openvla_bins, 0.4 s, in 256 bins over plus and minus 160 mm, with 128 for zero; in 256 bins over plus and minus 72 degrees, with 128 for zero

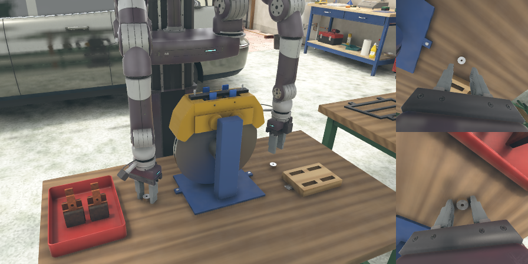R -168 213 1028, -1 89 45, -90 -21 39, 40. L 295 58 1176, -1 89 46, 73 -30 61, 40. Base. Camera 1377, 1 -89 -46

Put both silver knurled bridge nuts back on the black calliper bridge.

128 128 128 128 128 128 109 128 148 139 128 126 126 109 128 128 128
